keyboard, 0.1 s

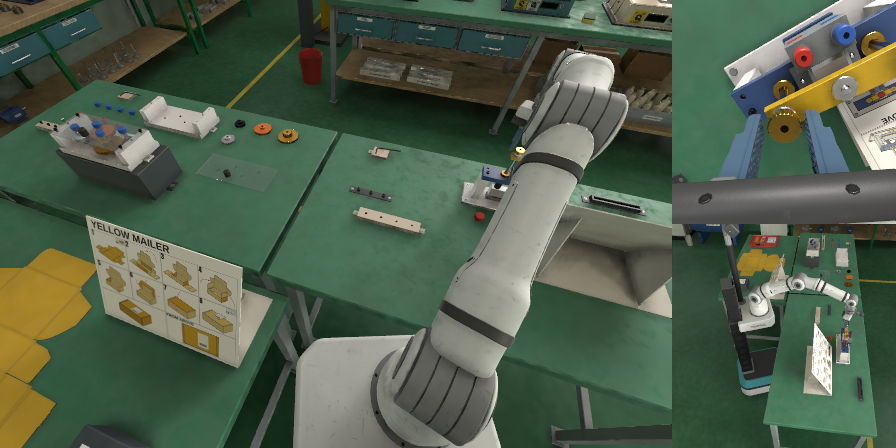R 526 546 671, 0 100 0, 73 0 -68, 34. Base. Head -2 53. Camera 764, 0 80 60, 100 0 0

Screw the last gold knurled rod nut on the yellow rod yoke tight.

> s1 x33
